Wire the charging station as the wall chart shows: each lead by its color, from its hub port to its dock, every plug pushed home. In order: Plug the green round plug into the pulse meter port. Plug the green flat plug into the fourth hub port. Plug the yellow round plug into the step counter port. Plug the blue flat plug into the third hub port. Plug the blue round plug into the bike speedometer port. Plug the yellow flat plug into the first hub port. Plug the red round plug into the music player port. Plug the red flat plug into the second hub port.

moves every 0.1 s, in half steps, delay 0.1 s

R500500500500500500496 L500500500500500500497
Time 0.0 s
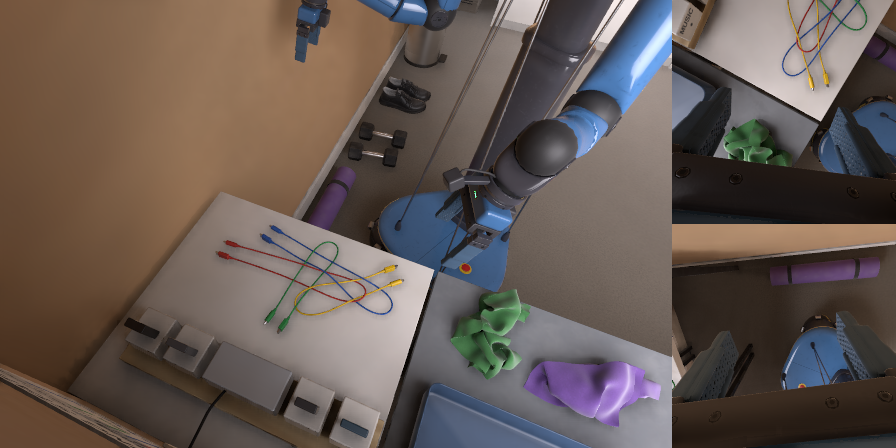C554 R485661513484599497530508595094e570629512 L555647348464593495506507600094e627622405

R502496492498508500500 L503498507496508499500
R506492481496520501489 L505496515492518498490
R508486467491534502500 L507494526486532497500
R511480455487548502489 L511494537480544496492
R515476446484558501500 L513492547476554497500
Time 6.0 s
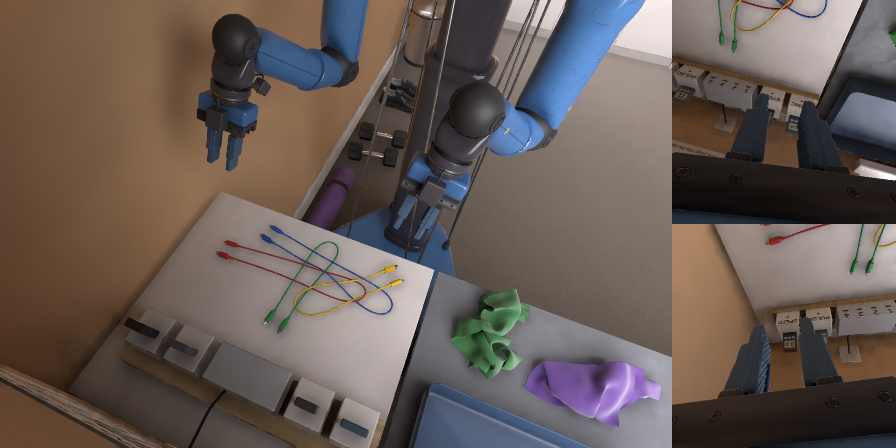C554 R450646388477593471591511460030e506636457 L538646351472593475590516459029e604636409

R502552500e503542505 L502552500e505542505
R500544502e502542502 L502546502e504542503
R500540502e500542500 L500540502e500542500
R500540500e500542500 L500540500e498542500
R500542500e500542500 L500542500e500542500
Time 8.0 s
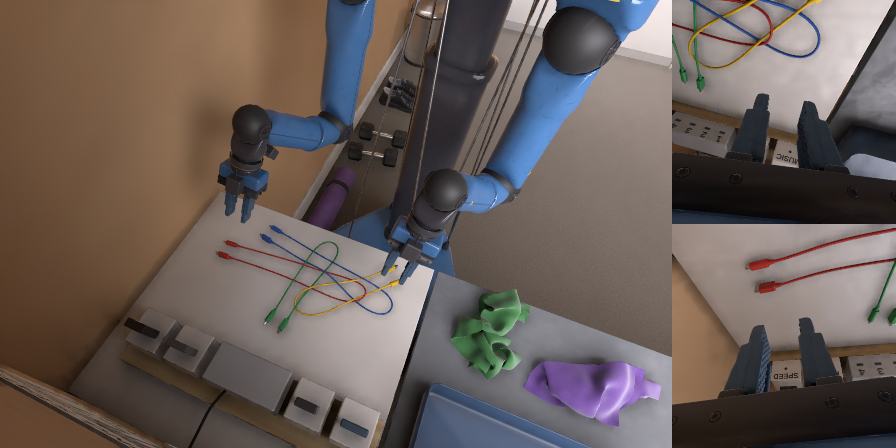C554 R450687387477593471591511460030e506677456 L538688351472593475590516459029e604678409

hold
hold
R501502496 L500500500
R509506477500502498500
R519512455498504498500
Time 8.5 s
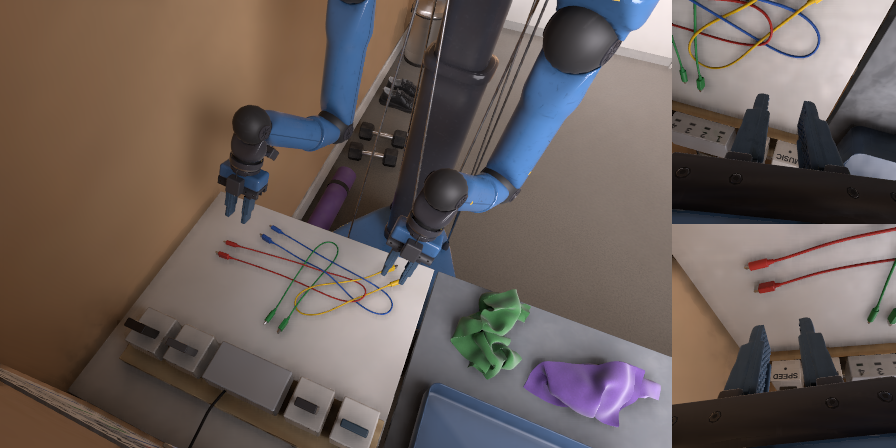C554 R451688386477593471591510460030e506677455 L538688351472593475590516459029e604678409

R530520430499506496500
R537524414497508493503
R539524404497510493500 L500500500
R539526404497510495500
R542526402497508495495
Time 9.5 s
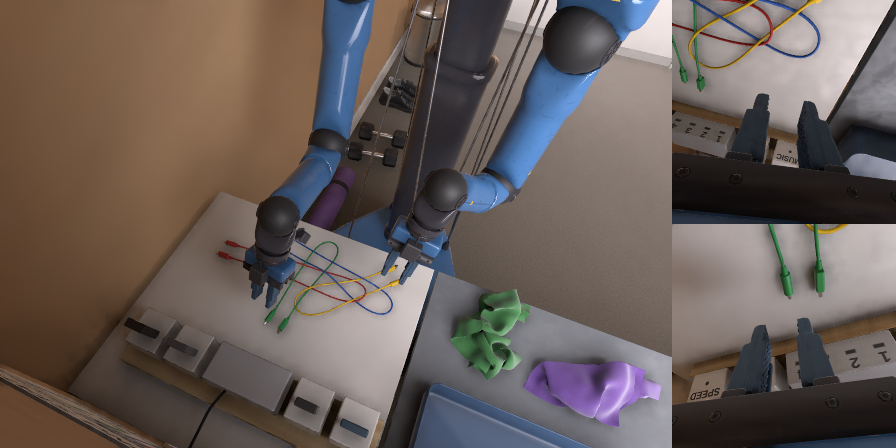C554 R470705341481594472584501446027e503671431 L538688351472593475590516459029e604678409

R500528500498500498500
hold
hold
R500500500
R500504500500500500497
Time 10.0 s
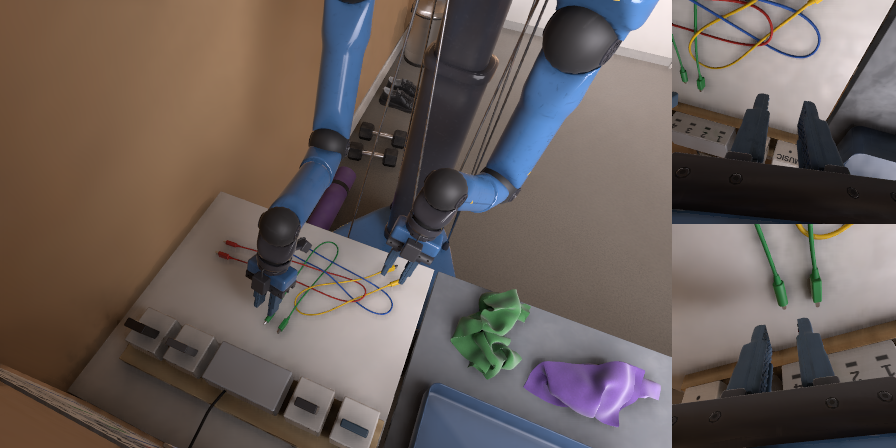C554 R470709341482594471584500446027e503672432 L538688351472593475590516459029e604678409

R504522503500498500500
R505540507500496500506
R505546507
R501544504
R502540502
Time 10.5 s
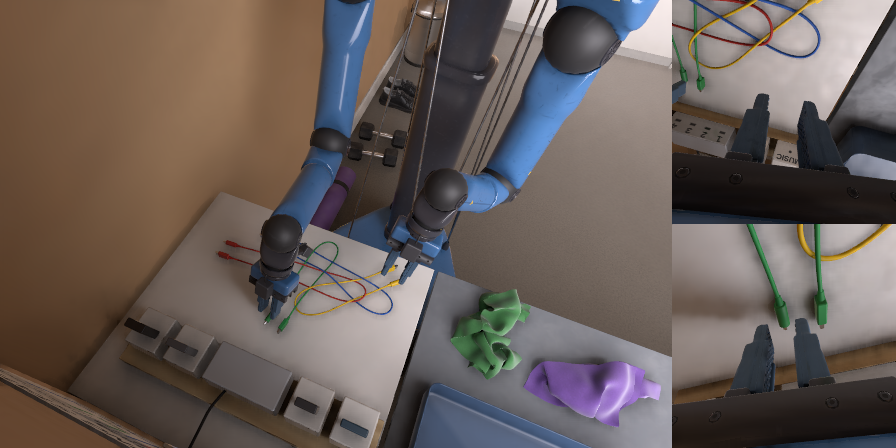C554 R470718342482594471585500448023e503673435 L538688351472593475590516459029e604678409

R500532500
R500518500
hold
hold
R500498500500500502477
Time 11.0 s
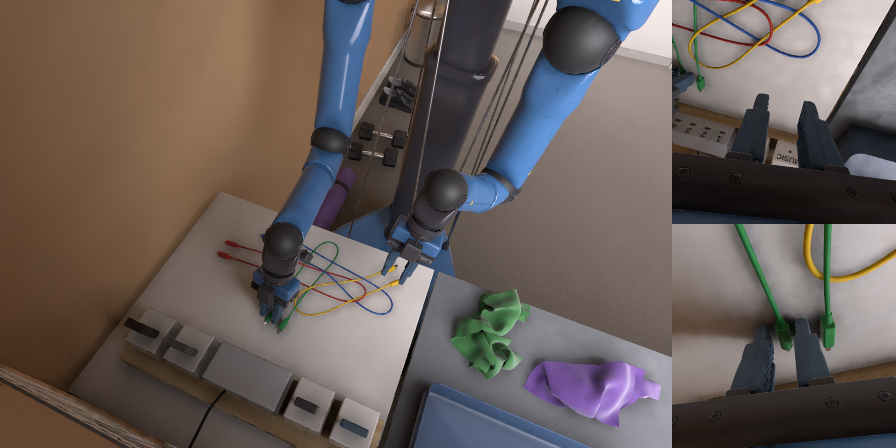C554 R470723342482594471585500448023e504673435 L538688351472593475590516459029e604678409

R500500500
hold
hold
hold
hold
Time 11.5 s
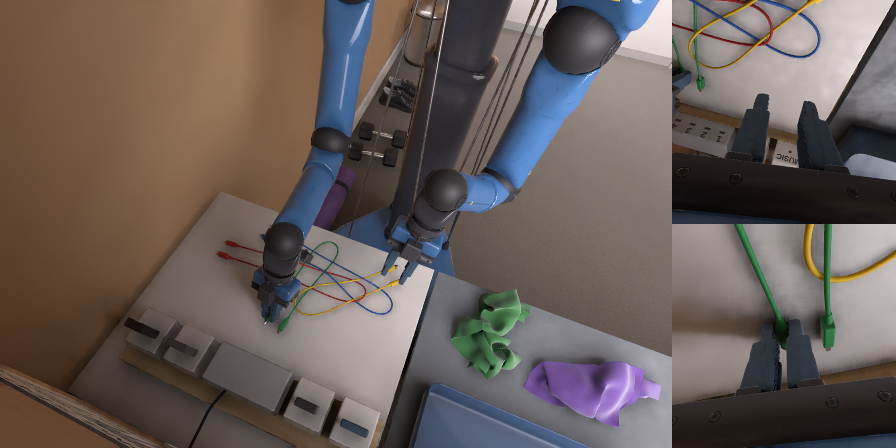C554 R470723342481594471585501448011e504673436 L538688351472593475590516459029e604678409

hold
hold
R500474500
R500448500
R496428499500498498500
R486420499
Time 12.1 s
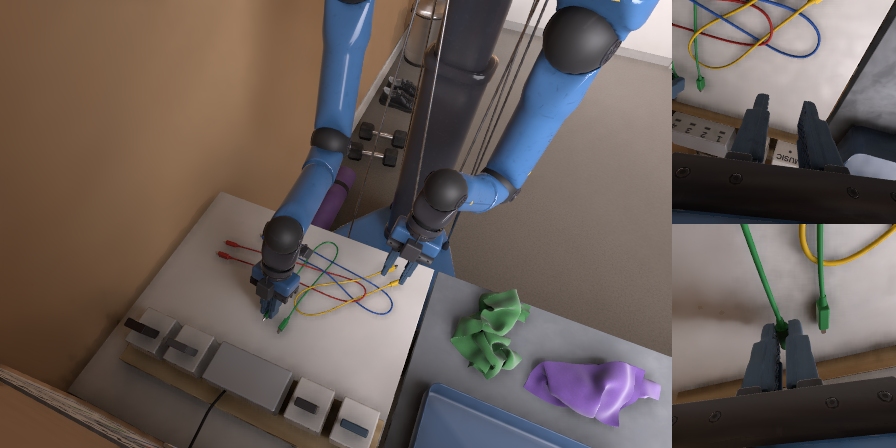C554 R470713342482594470586500448011e503672434 L538688351472593475590516459029e604678409

R454436493500494500500
R425462489500488500500
R405484487500484500500
R401500485500484500500
R418512484500488502500
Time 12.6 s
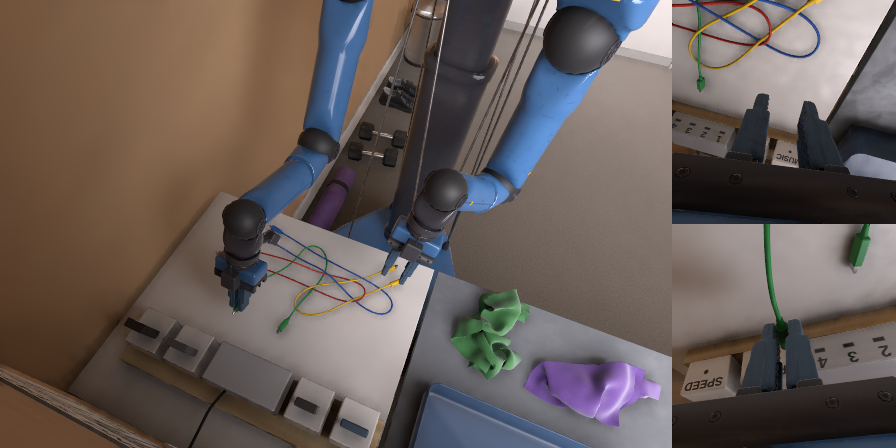C554 R450704339486594469591499458011e493668427 L538688351472593475590516459029e604678409

R442520483500492502500
R469526482
R485530481
R496520489
R499506496
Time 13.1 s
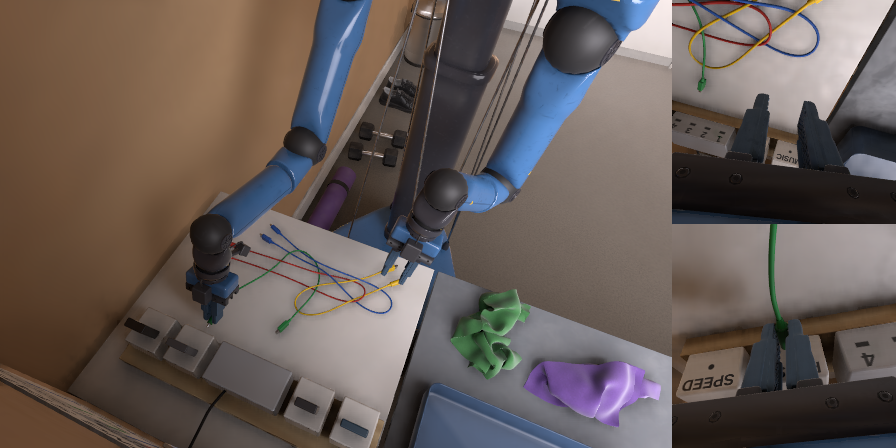C554 R441711335487594468592500461011e488664422 L538688351472593475590516459029e604678409

R500500500
hold
hold
R499498494
R496498487
R493498484
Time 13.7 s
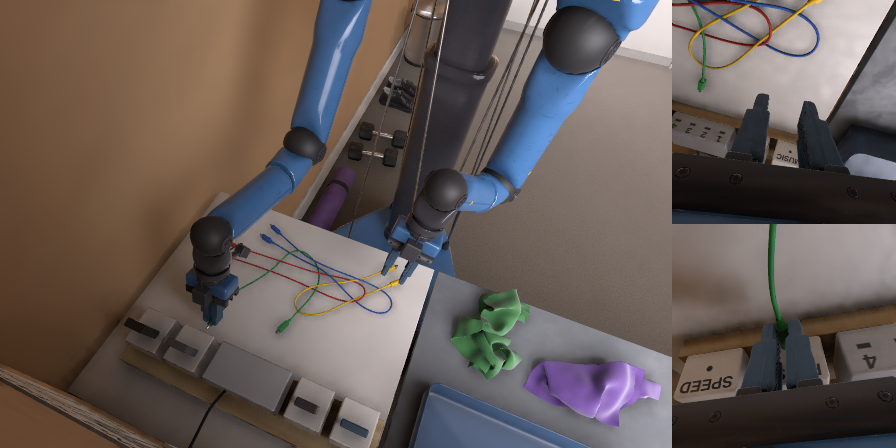C554 R441710334487594468592500461011e488663421 L538688351472593475590516459029e604678409

R493500484
R493500484
R493498482
R493498482
R493498482
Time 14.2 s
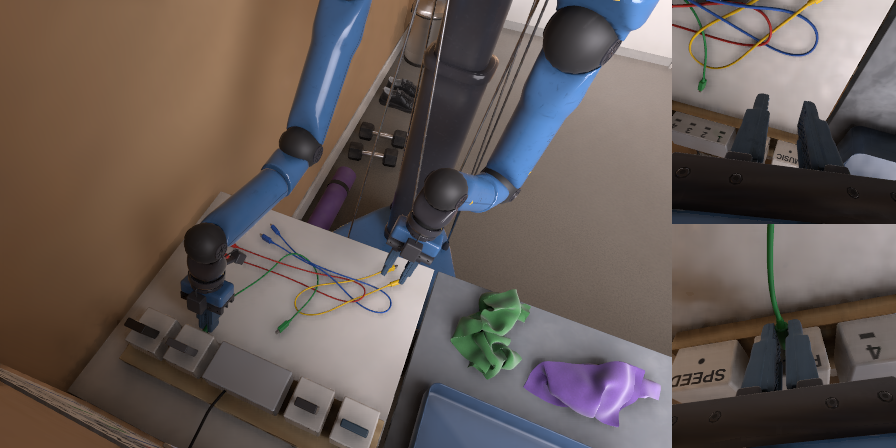C554 R439711330487594469592500461011e486660417 L538687352472593475590516459029e604678409

R493498482
R494498489
R499498496
R500498500
R501498504
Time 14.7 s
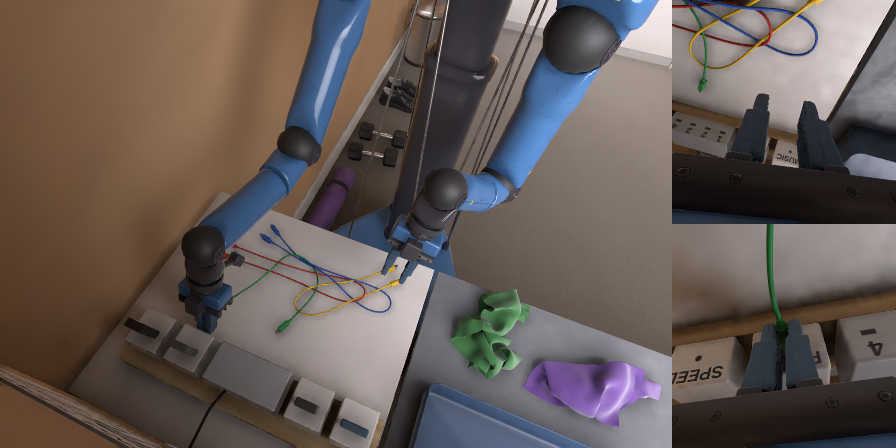C554 R439711329487594469592500461011e486660417 L538688351472593475590516459029e604678409

R503498507
hold
hold
R503498505500500500514
R503498505500500498511
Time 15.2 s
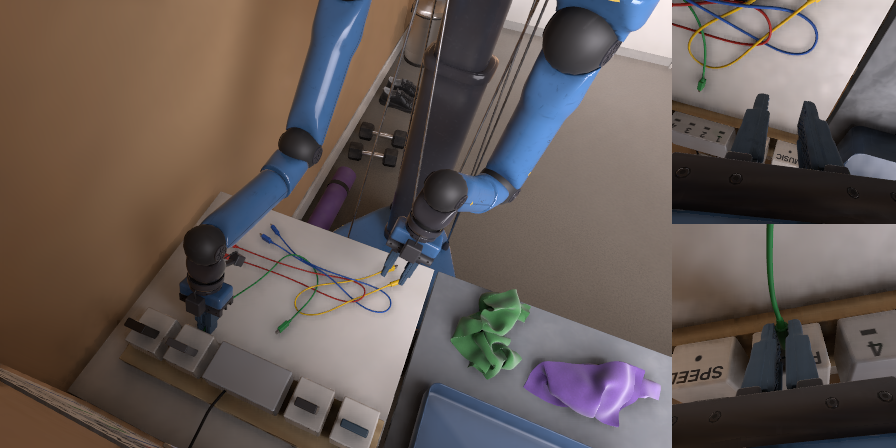C554 R439711329486594468592500461011e486661418 L538688351472593475590516459029e604678409

hold
hold
R502496502 L496500499
R502478509 L477504493500504498500
R506458520502498502500 L454510485500508498500
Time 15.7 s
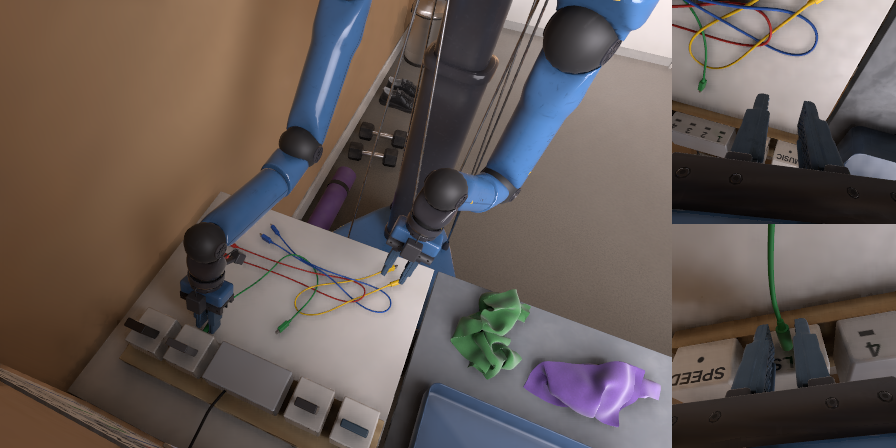C554 R440709331487594468592500461022e487662419 L537688351472593475590516459029e603678408

R508450544501496504500 L429516478499514496500
R507454571503492505503 L412518473499516496503
R506466595505490507500 L404518471499518496500
R505480611506488509505 L400518470499518496500
R504486617508486510500 L400520470501518496500
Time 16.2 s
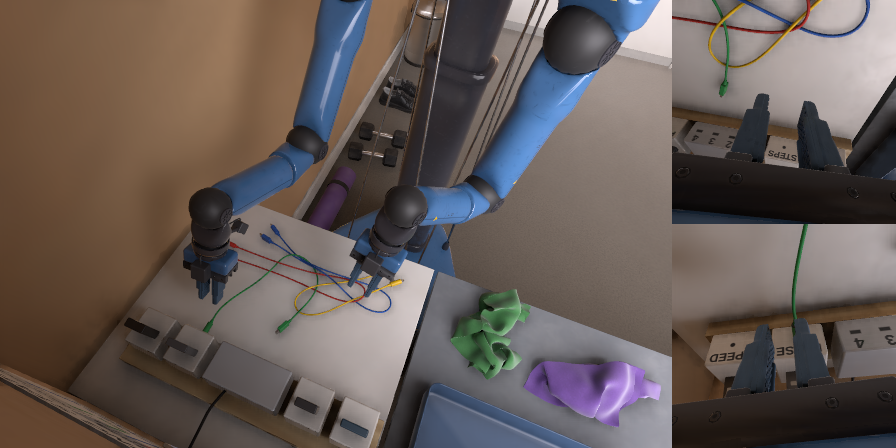C554 R441698348484594469594506467022e492670433 L515693344473594479584512447031e586675397

R504486615508484512507 L400520470500518498494
R505486611508486512500 L400518468498518498500
R504488605508488510500 L402520469498518498500
R502490584507490505500 L406526469498518498500
R501494557505492505500 L418534474500516498500
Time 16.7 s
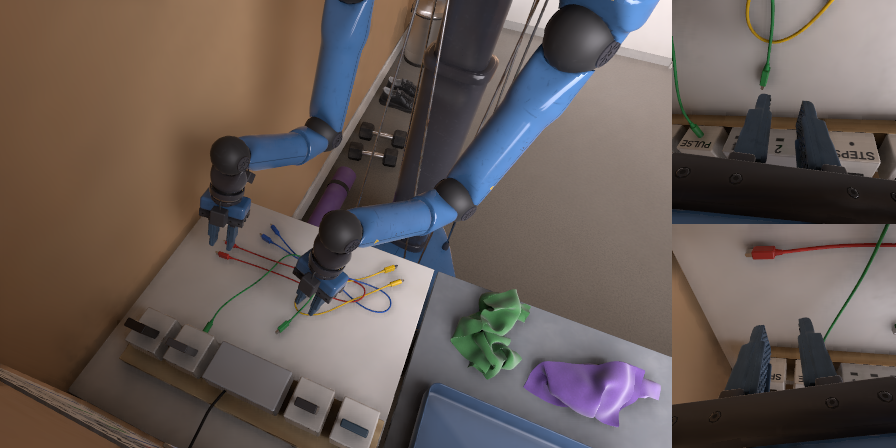C554 R443694378478594473597517480029e501676450 L487699336473595483574509433026e566665386

R501498529 L450540484500510500500
R500500508502500500504 L483542495
L498528500
hold
R500498500500500500497 L502500500
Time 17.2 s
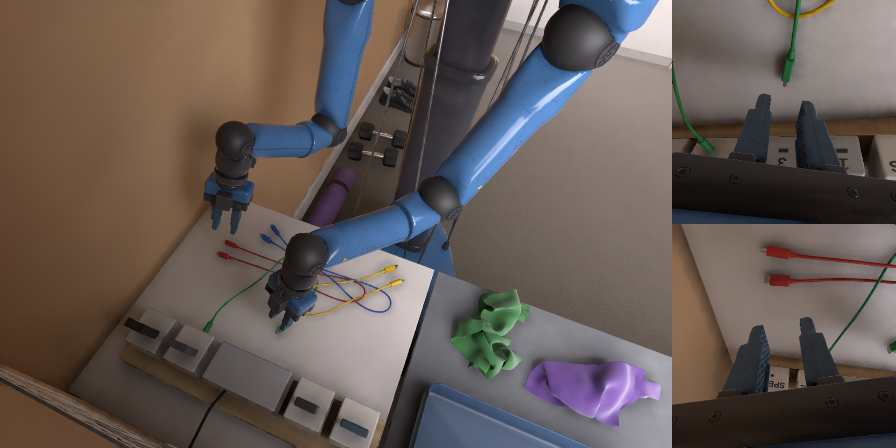C554 R443694383478594474597518483033e502676452 L478708333473595485570508429026e562662384

hold
R500500500
R500500500500500500507
hold
hold
L493520497500500500497
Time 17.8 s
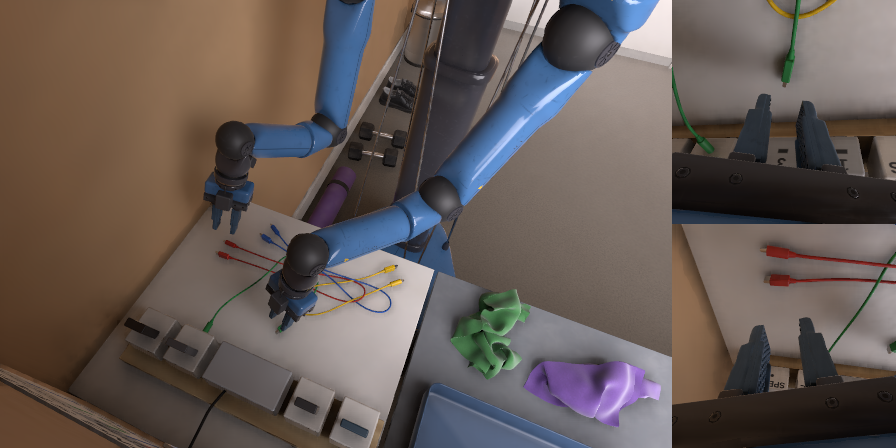C554 R443694383478594474597518483030e502676452 L478708333473595485570509429026e562662384

L483540493500498500496
R500500500 L483546493500498500506
L489542496
L496538499500500500500
L500532500
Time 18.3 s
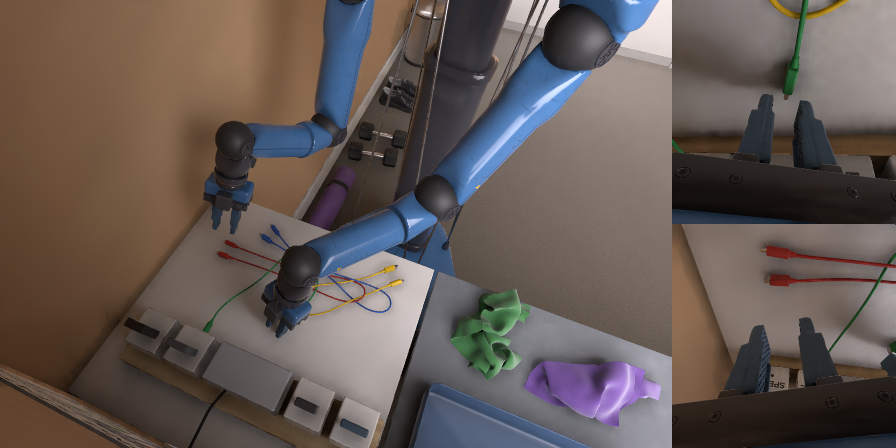C554 R443694383478594474597518483030e502676452 L475718332474595485570508430022e559659382

L500518500
hold
hold
L502500500500500500478
hold
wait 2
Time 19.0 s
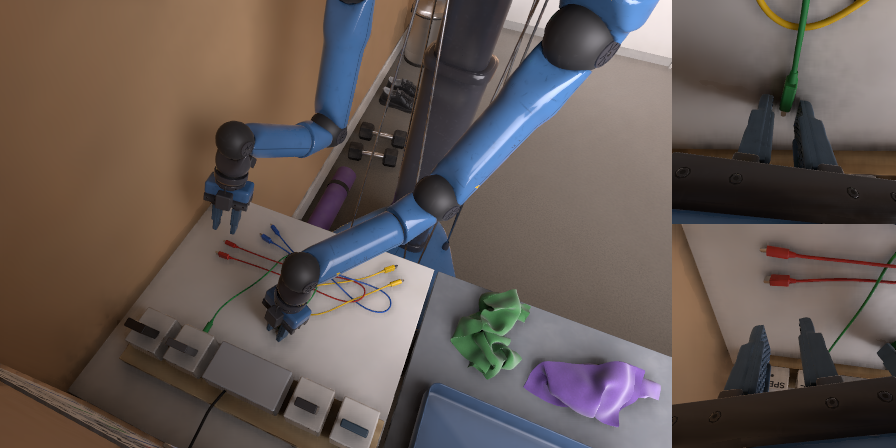C554 R443694383478594474597518483030e502676452 L475722332473595485570508430022e559659382

hold
hold
hold
hold
L500476500
L498452500
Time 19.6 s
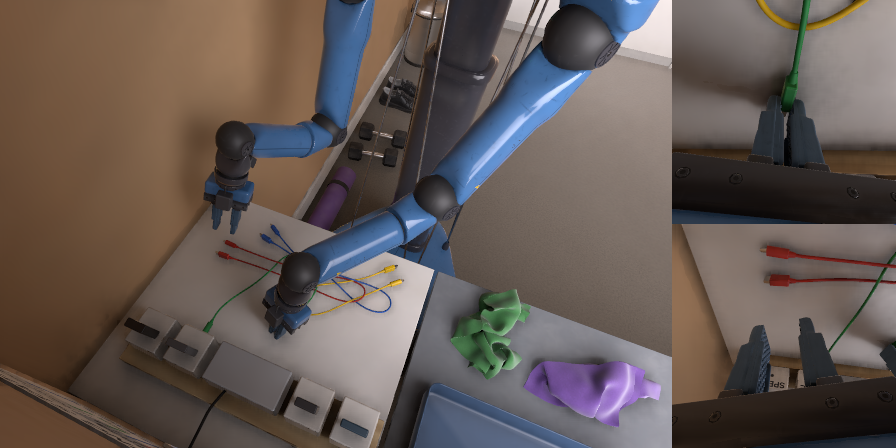C554 R443694383478594474597518483030e502677452 L475721332474595485570508430009e559660382

L496434501503498505500
R502500498 L493426503506494511500
R511500486496502491500 L489438506511486525500
R523502468490506480500 L480460508517480536500
R533504447484512468500 L476478510522478543500
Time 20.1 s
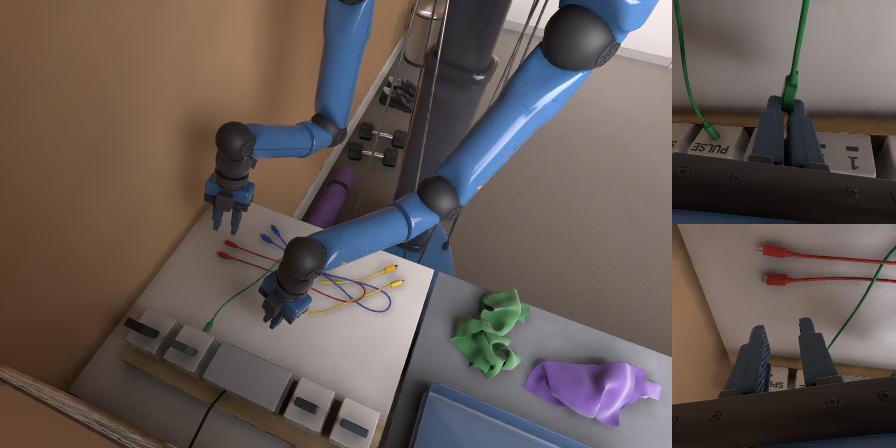C554 R445694381482594472597513481030e501676451 L473705333462592488574523436009e563662383

R544506431480514457500 L476488510526478546500
R553504419478516447500 L476492510528480546500
R558502413477516442500 L478494508528480544500
R553500419478516445500 L480494510529482540500
R546500430483512452500 L482494509527486538500
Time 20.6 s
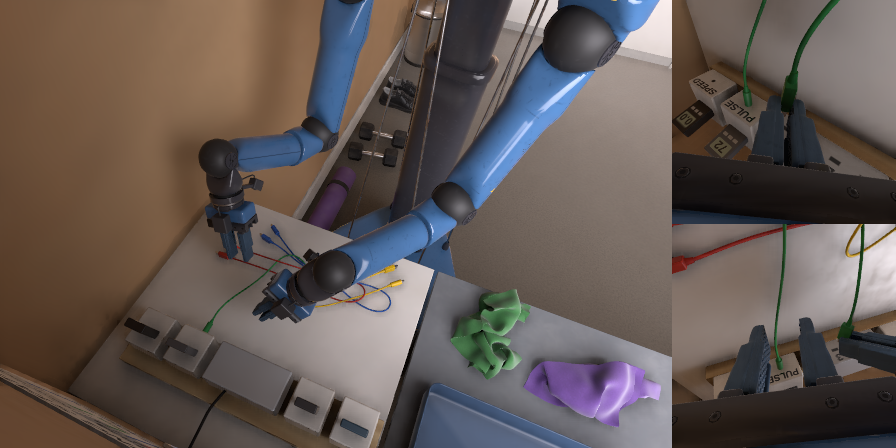C554 R457695360518587454589466470030e495674443 L466702336429571498566565462009e572667385

R535500448487508465500 L484494507523490529500
R523498466490506476500 L491498504517494520500
R511498484496504487500 L496498501508496512500
hold
hold
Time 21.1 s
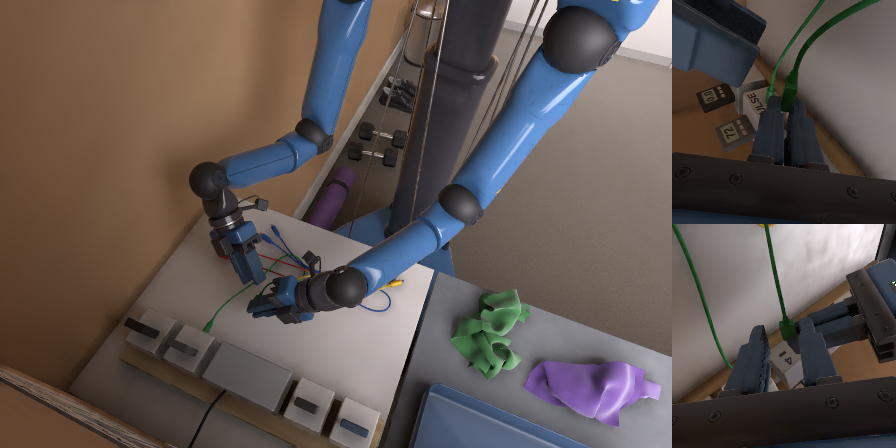C554 R464695350535576446576443468030e493673441 L463701337416555503553582478009e575669385

hold
hold
hold
hold
R500500500
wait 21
R505510493498498500503
R511520484498498500497
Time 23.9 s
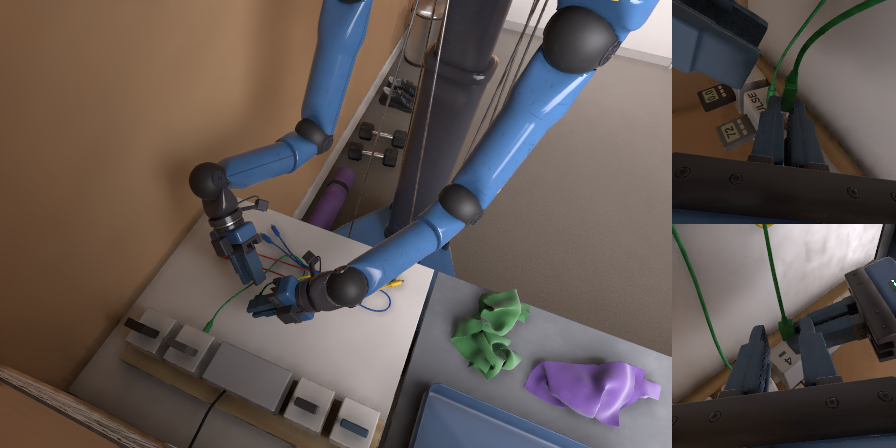C554 R464695350535576445576443469030e493673441 L463701337416555503553582478009e575669386

R514524482
R511522484
R511520486
R509516487
R506510491
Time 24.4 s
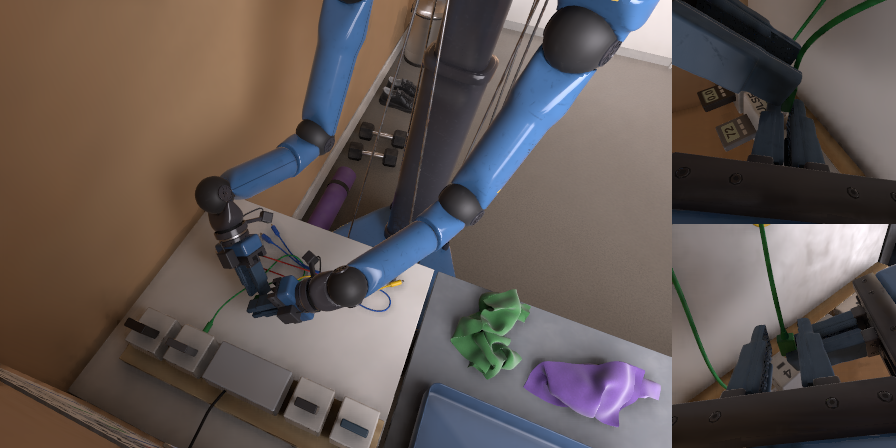C554 R467702345535576445576443469027e494673440 L463701337416555503553582478009e575669386

R503502496500500500473
hold
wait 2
L500500502500500500514
L500500502500500500511
hold
